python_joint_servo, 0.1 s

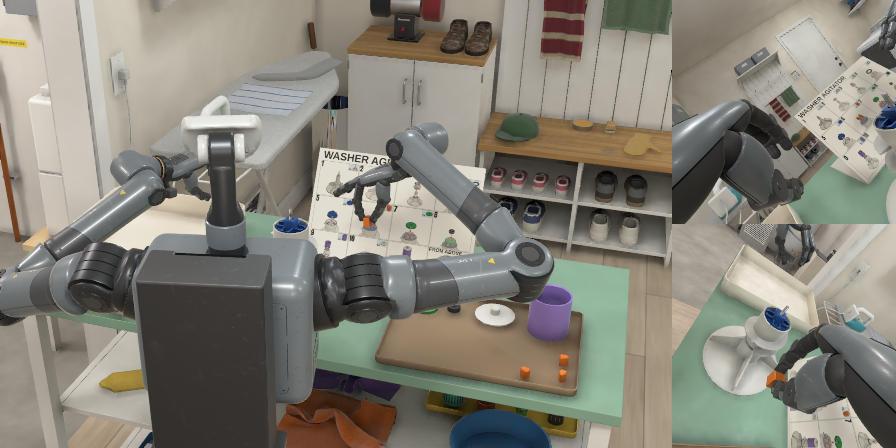R joints 34 82 -10 122 107 -74 -11, 503 -224 278, 1 1 -100, 53 85 2, 50, tips 21 46 122, 26 71 125, 6 153 101, -22 142 99. L joints 25 59 -15 126 57 -44 17, 605 143 285, 46 -36 -81, -64 50 -58, 36, tips 17 -20 123, 26 -73 124, 6 -73 124, -15 -73 121. Torso joints 611. Base. Camera -1220 -272 1161, 88 7 -46, 8 -100 1
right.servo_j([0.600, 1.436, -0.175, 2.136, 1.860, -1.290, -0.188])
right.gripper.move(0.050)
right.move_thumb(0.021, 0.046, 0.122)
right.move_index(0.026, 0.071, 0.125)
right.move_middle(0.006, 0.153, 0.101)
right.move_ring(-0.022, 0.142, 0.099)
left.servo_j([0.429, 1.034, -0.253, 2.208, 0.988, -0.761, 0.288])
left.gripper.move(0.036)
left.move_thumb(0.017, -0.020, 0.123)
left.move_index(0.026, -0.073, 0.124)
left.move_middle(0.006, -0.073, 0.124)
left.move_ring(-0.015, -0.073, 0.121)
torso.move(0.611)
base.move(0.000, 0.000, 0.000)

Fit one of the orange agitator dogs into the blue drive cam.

right.servo_j([0.810, 1.342, -0.287, 2.130, 1.810, -1.346, -0.051])
right.gripper.move(0.035)
right.move_thumb(0.022, 0.054, 0.119)
right.move_index(0.024, 0.062, 0.123)
right.move_ring(-0.021, 0.141, 0.099)
left.servo_j([0.430, 1.034, -0.254, 2.206, 0.990, -0.760, 0.286])
